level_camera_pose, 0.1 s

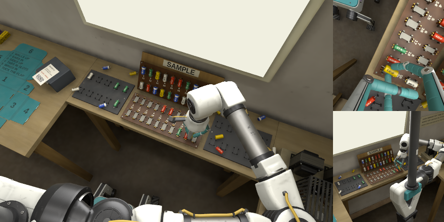R 79 823 323, -3 100 5, 46 -3 89, 40, tips 0 53 154, 12 6 199, -12 5 200. Base. Camera 873, -2 88 47, 100 2 0
R520706331497600505546497589040t500500500i500500500m500500500 B500500500

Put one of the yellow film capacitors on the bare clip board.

R523707329497600505538496592025i492499498m508499497
